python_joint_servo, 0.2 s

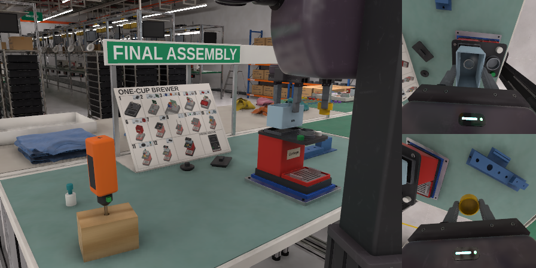R joints 112 39 -122 100 -69 13 -91, 495 -202 223, 0 0 -100, 86 -50 0, 47. L joints 110 9 -110 108 -68 13 -53, 383 -19 232, 0 1 -100, -87 -49 0, 57. Torso joints 840. Base. Camera -522 366 374, 96 -14 -23, -14 -99 1
right.servo_j([1.948, 0.673, -2.131, 1.746, -1.207, 0.232, -1.582])
right.gripper.move(0.047)
left.servo_j([1.912, 0.152, -1.920, 1.880, -1.194, 0.232, -0.920])
left.gripper.move(0.057)
torso.move(0.840)
base.move(0.000, 0.000, 0.000)

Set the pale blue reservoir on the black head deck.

right.gripper.move(0.042)
left.servo_j([1.912, 0.160, -1.924, 1.883, -1.193, 0.229, -0.925])
left.gripper.move(0.051)
